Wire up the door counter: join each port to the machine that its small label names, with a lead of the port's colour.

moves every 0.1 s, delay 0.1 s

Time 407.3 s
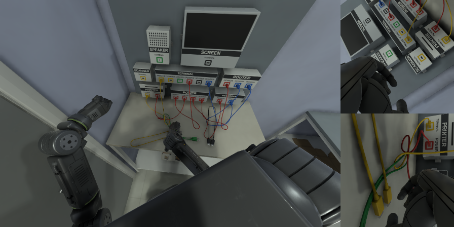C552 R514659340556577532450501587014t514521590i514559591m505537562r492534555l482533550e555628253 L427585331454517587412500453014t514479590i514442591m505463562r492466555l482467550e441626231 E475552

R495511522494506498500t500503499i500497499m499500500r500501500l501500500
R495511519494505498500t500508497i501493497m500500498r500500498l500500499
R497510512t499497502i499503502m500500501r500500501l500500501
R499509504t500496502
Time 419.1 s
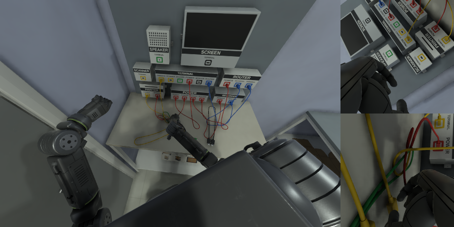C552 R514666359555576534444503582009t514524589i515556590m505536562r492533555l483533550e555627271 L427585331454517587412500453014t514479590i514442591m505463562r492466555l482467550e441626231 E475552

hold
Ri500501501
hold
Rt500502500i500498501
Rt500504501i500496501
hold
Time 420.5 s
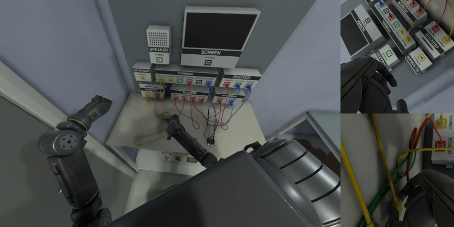C552 R514667359554577534443503582005t515527590i515552591m505537560r492534553l482533548e555627271 L427585331454517587412500453014t514479590i514442591m505463562r492466555l482467550e441626231 E475552

Rt503525483i506476482r500500498
Rm500500497r500500498l501500498
hold
R501499499m500500498r500500498l500501498
R501488499m500500498r500500498l500500498
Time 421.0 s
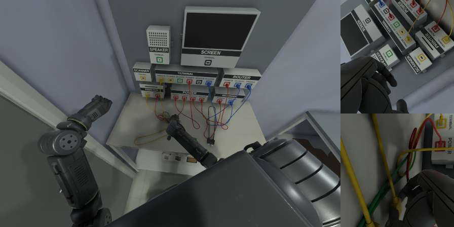C552 R514667359554577534443503582004t515527590i515552592m505537556r492533550l483533546e555627271 L427585331454517587412500453014t514479590i514442591m505463562r492466555l482467550e441626231 E475552

R500475499500499500500
R498466499501494500500t502521486i505478484m500501498r500501498l500501498
R495466497501487500500t501516490i504482488m500500498l500501498
R493470496502479500500t501512493i503486492m500501498
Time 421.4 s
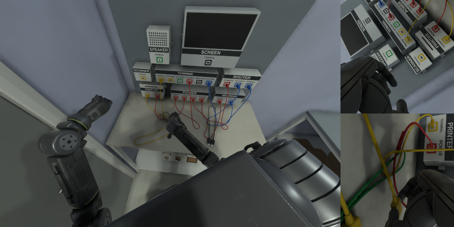C552 R513659358553576537440503580005t515527591i515552592m505537553r492534548l482534543e556627271 L427585331454517587412500453014t514479590i514442591m505463562r492466555l482467550e441626231 E475552

R491474496502473500500t501514492i503484491r499501499l500501499
R490478496502470500500t501516490i504482488m500501500
R489478496502469501500t502519488i505480486r499501500l500501500
R489472501503469501500t502521486i505478484r500501500
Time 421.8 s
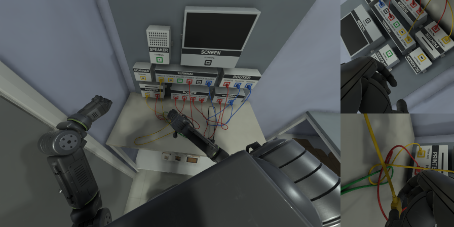C552 R509650358539575553418502557005t515527590i515552592m505538552r491535547l482535542e567624274 L427585331454517587412500453014t514479590i514442591m505463562r492466555l482467550e441626231 E475552

R489465508504470500500t503524484i506477482
R489457518504474500500t503525483i506476481
R489452526505478500500r500501500
R489448531505483500500
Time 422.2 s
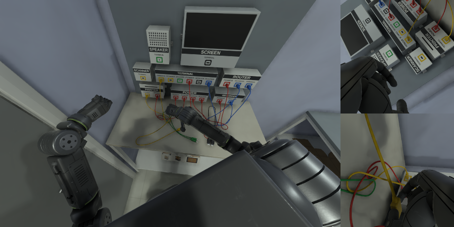C552 R505637362518573566404500527005t515527590i515552592m505538552r492536547l482535542e579616285 L427585331454517587412500453014t514479590i514442591m505463562r492466555l482467550e441626231 E475552

R490448535505486499500
R492453541504490499500
R494460546502492499500
R496472553499496499500
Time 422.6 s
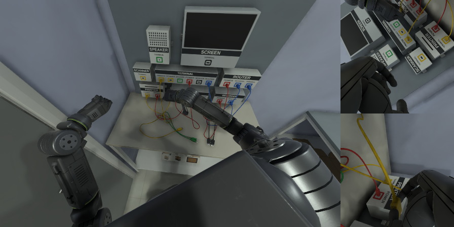C552 R501620375508569572401500511005t515527591i515552592m505538552r492536547l482535542e581605300 L427585331454517587412500453014t514479590i514442591m505463562r492466555l482467550e441626231 E475552

R498482555496500499500
R499491549495502500500
R500495539496503500500
R500497522
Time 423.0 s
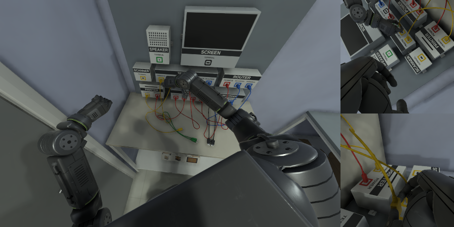C552 R500615394508572569400502510005t515527591i515552592m505538552r492536547l482535542e573598312 L427585330454518587412500453014t514479590i514442591m505463562r492466555l482467550e441626231 E475552

R500499509499501500500
Rt502523484i506477482
Rt501519488i504480486m500500499r500500499
Rt500514492i503484490r500501498l500500499
